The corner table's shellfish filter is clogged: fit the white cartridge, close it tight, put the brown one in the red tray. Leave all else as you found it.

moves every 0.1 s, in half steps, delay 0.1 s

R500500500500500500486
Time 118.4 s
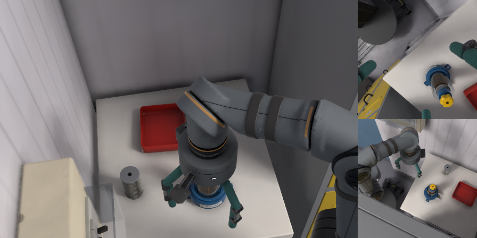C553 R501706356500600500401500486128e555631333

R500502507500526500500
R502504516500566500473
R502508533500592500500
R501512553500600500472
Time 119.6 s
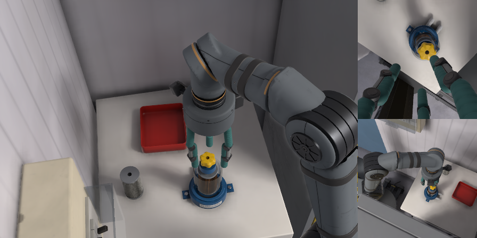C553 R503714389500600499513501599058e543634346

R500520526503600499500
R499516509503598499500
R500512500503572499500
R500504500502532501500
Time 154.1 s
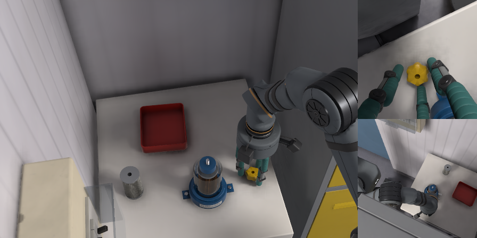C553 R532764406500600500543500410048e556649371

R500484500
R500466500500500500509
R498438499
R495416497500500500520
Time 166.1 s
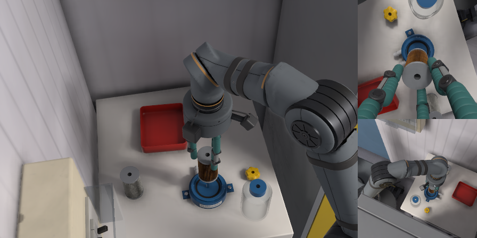C553 R502723395499600501544501410048e545639355

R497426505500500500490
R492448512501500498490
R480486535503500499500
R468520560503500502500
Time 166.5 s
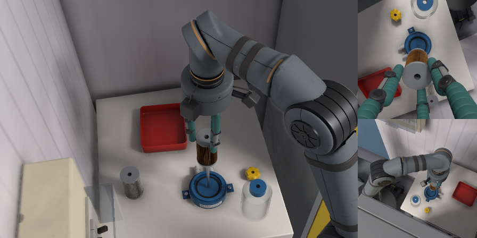C553 R501707396499600500544501410047e544638355

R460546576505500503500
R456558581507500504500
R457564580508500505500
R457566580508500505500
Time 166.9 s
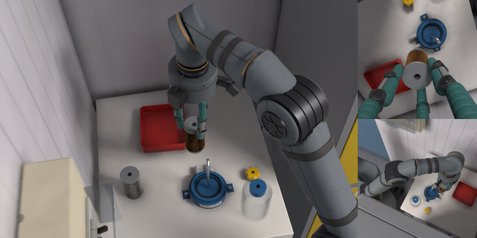C553 R493714410498600503543503410047e534646365

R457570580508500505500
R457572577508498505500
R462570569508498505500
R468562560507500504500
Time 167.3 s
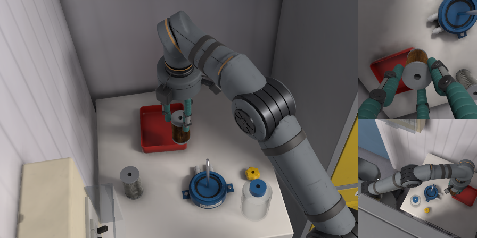C553 R484729427495600507544508410047e525660376

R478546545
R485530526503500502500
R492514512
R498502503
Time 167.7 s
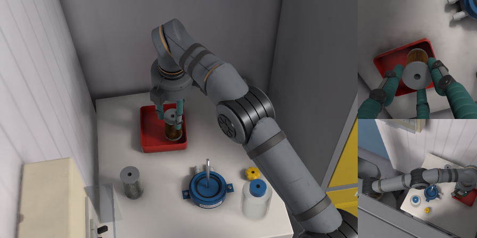C553 R479740436494599509543511411047e520671383

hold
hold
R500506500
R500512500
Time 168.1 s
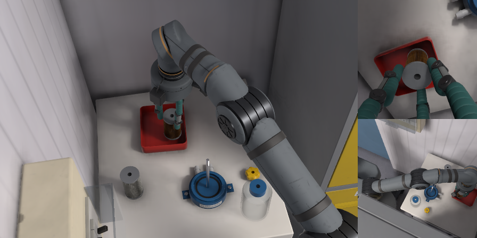C553 R479741436493599510543512411046e520672383

R500518500
R500522500
R500520500
R500514500
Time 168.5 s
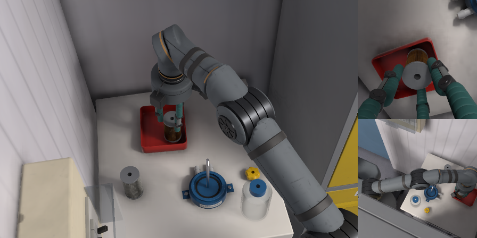C553 R479744436493599510543512411047e520672383

R501506498
hold
hold
R500500500
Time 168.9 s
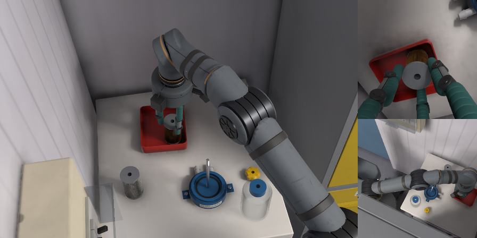C553 R479746436493599510543512411046e521672383

R500500500500500500533
hold
R500500500
hold
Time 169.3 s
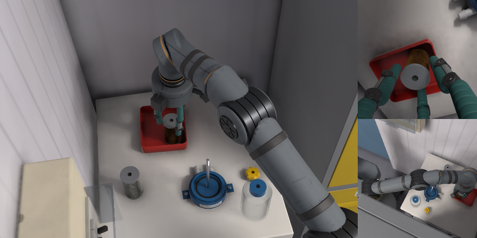C553 R479746436493599510543512411059e521672383

hold
hold
R500498500
R500484500
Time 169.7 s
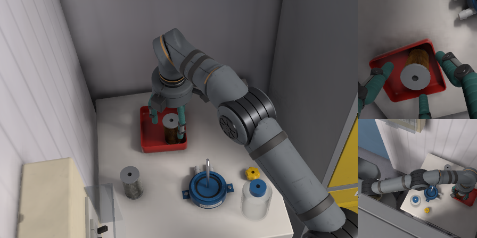C553 R479746436493599510543512411080e521672383

R498470499
R494464491
R485468478498500499497
R469478453498500496500
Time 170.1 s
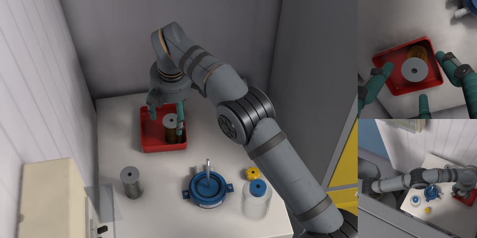C553 R478740435493599510543512411080e520671382

R453488429496500495494
R443494415493500496500
R443496412493500496500
R443500415493500496500
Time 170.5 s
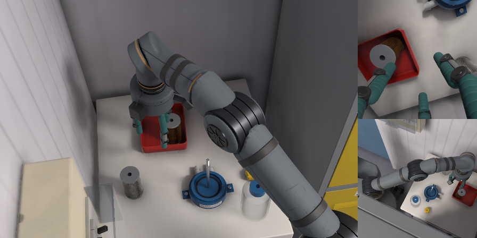C553 R468737420496600506543508410074e514667375

R443502415493500496500
R447504420493500496500
R453508429493500496497
R469510453
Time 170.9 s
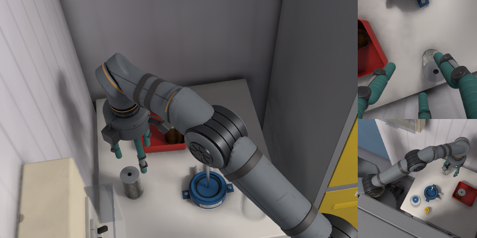C553 R456738402499600502544502410074e505666367

R483510475496500499500
R495506490497500501500
hold
hold
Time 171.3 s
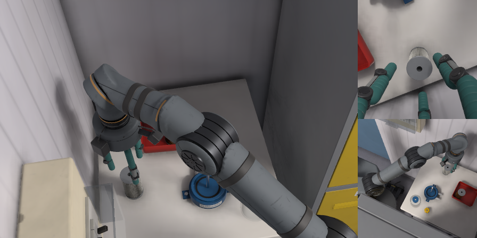C553 R453740397500600500544500410071e501667364

R498512496e501510503
R496528495
R498544496
R498554499
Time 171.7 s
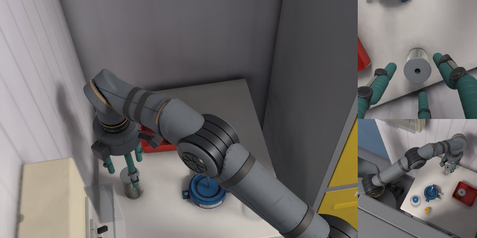C553 R452744396500600500544500410071e502668364

R500548500
R499530502
R500514500
hold
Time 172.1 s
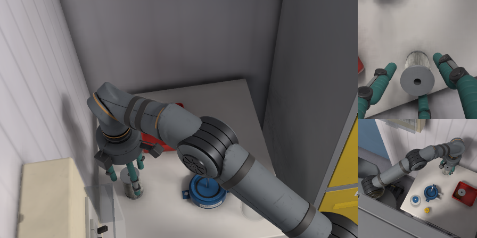C553 R452752396500600500544500410071e502671365

hold
R500500500500500500460
R500500500500500500460
R500500500500500500460
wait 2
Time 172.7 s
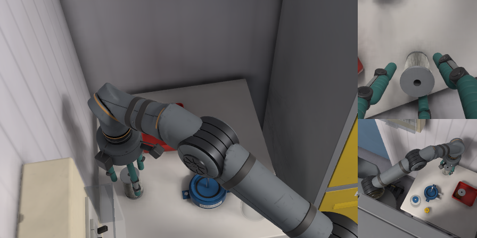C553 R452752396500600500544500410071e502671365

hold
R500500500500500500460
R500500500500500500460
R500500500500500500460
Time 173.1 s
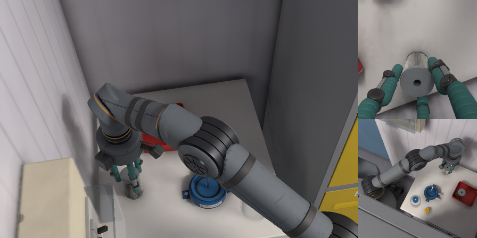C553 R452753396500600500544500410048e502671365

R500500500500500500490
R500500500500500500490
R500500500500500500490
hold
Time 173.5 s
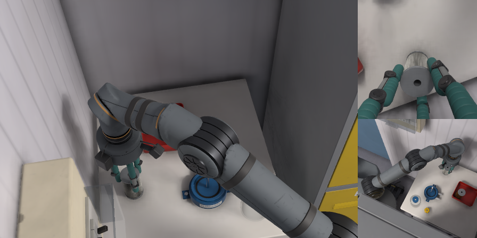C553 R452752396500600500544500410047e502671365

hold
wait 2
R500484500
R504464501
R522438500
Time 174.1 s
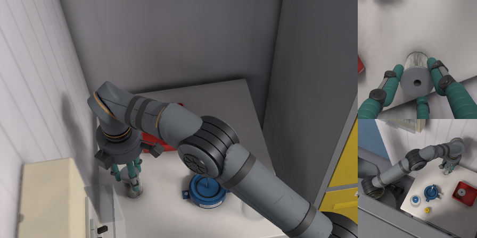C553 R452750396500600500544500410046e502671365

R542422499
R560416499
R572422497
R577428495
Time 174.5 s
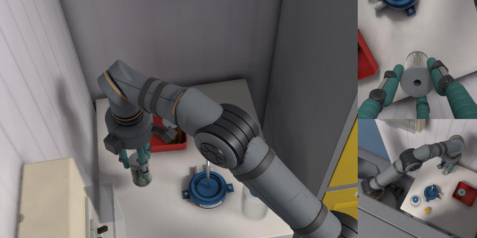C553 R462734396499600501544501410046e510660363

R582432496
R585436498
R586438496
R588442498
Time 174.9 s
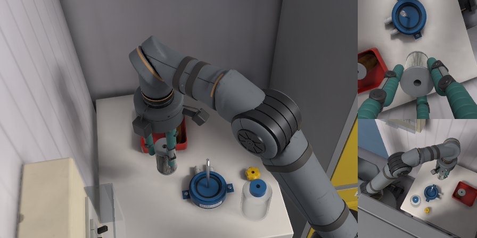C553 R479719396499600501544501410046e525648360

R589446496
R582454496
R570466498
R544488498
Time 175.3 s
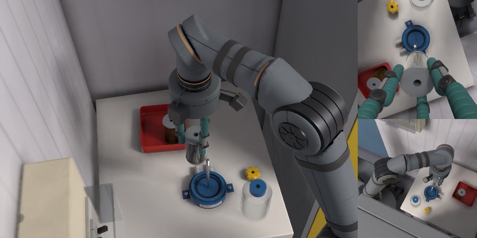C553 R497708395499600501544501410046e540640356

R522506500
hold
R500504500
hold
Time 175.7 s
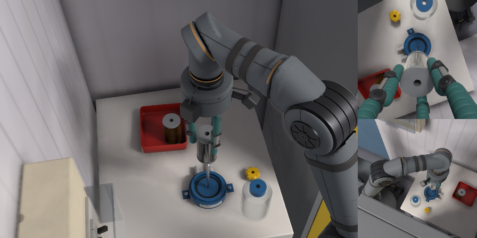C553 R501708395500600500544500410046e545638355

hold
R500508500e507504504
R502518501
R502524501
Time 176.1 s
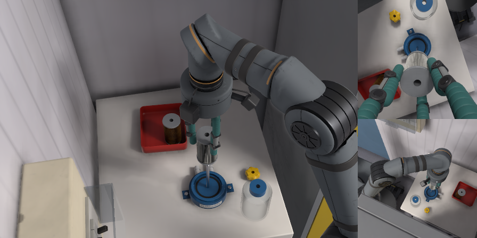C553 R501710395500600500544500410046e545639355

R500528500
R498540499
R500552500
R500564500
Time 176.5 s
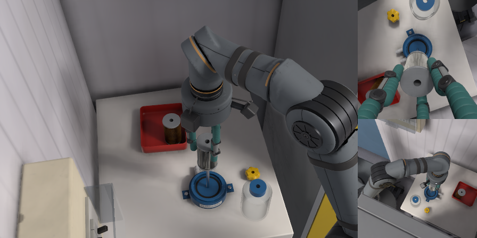C553 R501718395500600500544500410046e545639356

R502572501
R500576500
R500576500
R500570500
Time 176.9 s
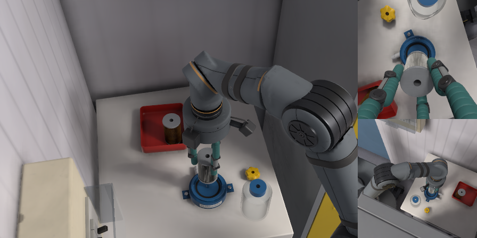C553 R501734395500600500544500410046e544642358

R501562498
R501544498
R500526500
R500510500
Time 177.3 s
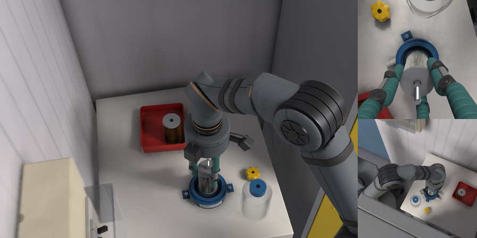C553 R501745395500600500544500410046e542645361

hold
hold
R502502501500500500515
hold
hold
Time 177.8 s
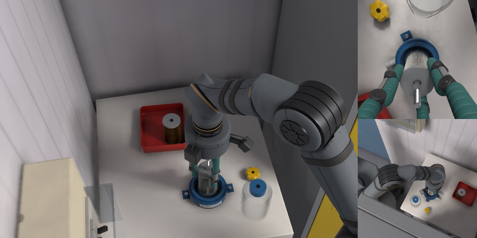C553 R502746395500600500543500410046e542645361

hold
hold
hold
hold
hold
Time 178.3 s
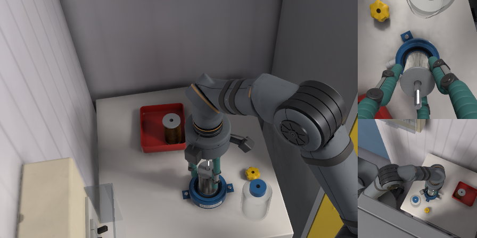C553 R502746395500600500543500410056e542645361

R498496499
R498484499
R500468500
R500446500
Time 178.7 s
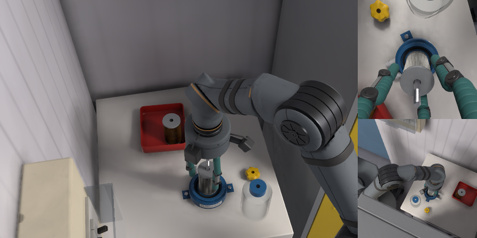C553 R501745395500600500544500410062e542645361

R500426500
R500418500
R501422498498500499510
R513438494
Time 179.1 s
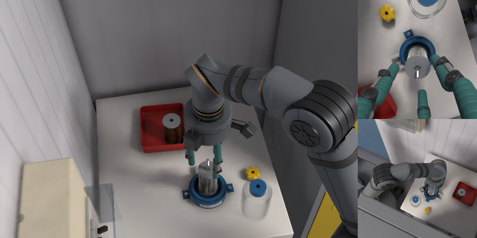C553 R502730395499600500544501410062e545641357

R529458488501500498520
R556482477
R578502465498500499516
R587520462
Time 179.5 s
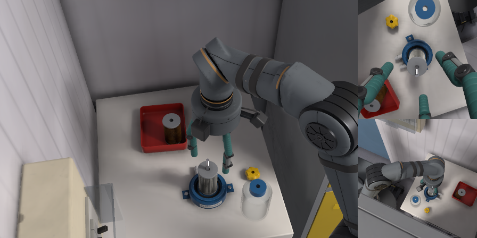C553 R508721392500600501543501410083e552637352

R585532465498500499508
R573540469
R558540473
R535534483
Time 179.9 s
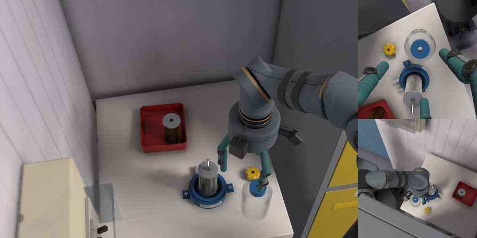C553 R526727385500600500544501410094e566633345

R517524492
R506512499
hold
hold
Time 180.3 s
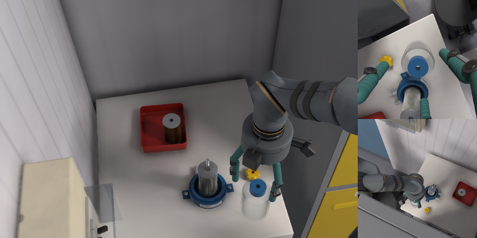C553 R531732382500600500544500410094e568633344

hold
R500518500
R499540497
R499558497
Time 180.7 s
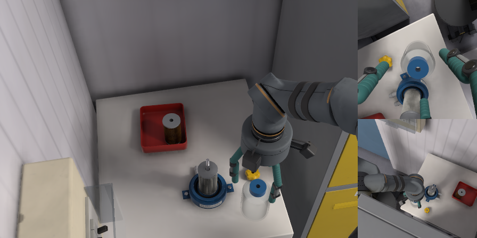C553 R531735382500600500544500410094e568633345

R500566500
R500556500
R500538500
R502516501
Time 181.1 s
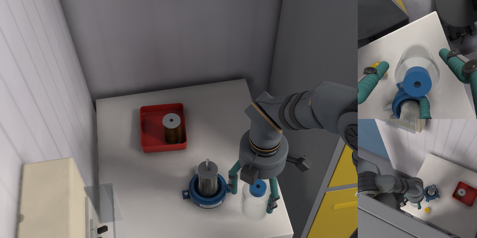C553 R531748382501600500544499410094e563636350

R500504500
hold
R500500500502500501460
R500500500500500500460
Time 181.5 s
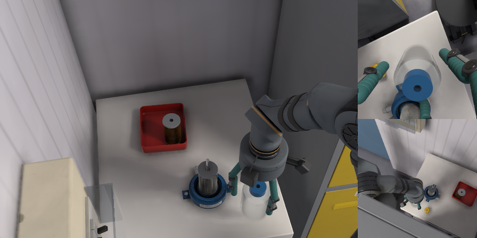C553 R531749382500600500544500410094e562636351

R501500498500500500460
R500500500500500500460
R500500500500500500460
R500500500500500500460
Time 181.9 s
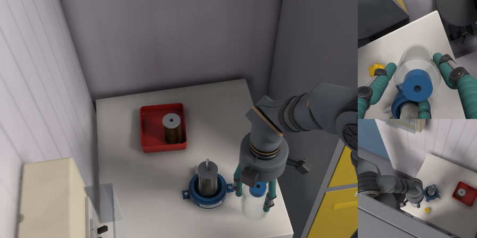C553 R531749382500600500544500410071e563636351

R500500500500500500490
R500500500500500500490
R500500500500500500490
hold
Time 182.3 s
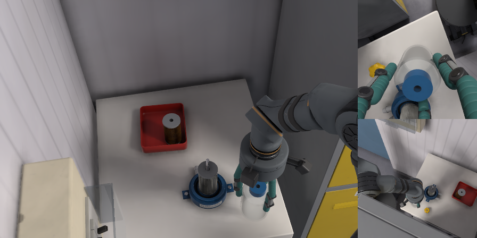C553 R531749382500600500544500410070e563636351

hold
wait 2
R500484500
R500462500
R496434502
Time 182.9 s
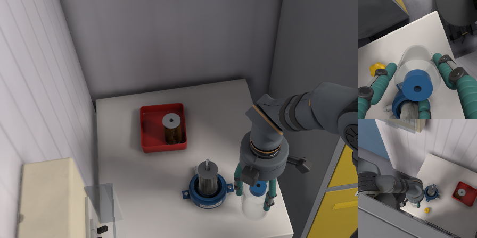C553 R531747382500600500544500410069e563636350

R490412505
R480402508
R471404512
R459408519
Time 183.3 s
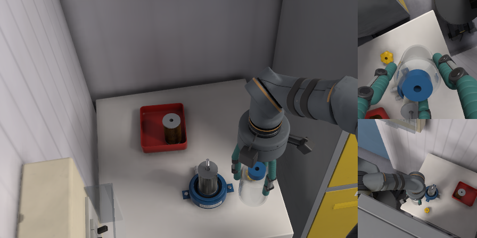C553 R528728383500600500544500410069e568633344

R449412524
R439422527
R433432530
R425448534
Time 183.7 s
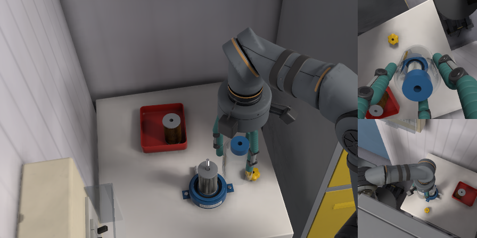C553 R517709388500600500544500410069e561633346

R423466533
R439498527
R459526519
R480552508
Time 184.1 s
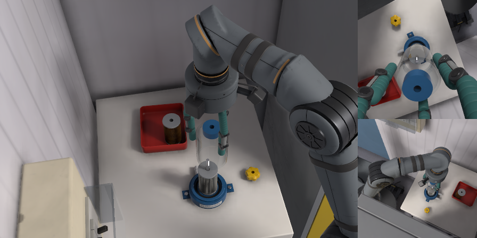C553 R503705394501600500543499410069e547638354

R493564503
R500554500
R500536500
R501516498
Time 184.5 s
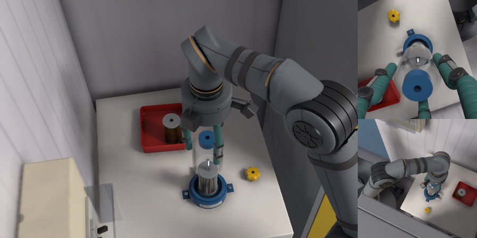C553 R502717395500600500543500410070e545639355

R501504498
hold
R500500500
R499502502
R500518500
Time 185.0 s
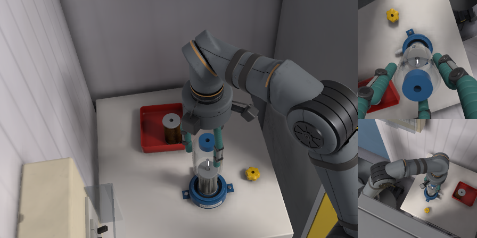C553 R502718395500600500544500410069e546639355

R500538500
R500556500e502514511
R500564500
R502556501
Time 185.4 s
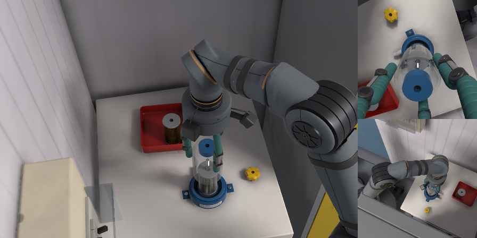C553 R501726395501600500544500410069e545641357

R500540500
R500532500
R499530497
R500528500
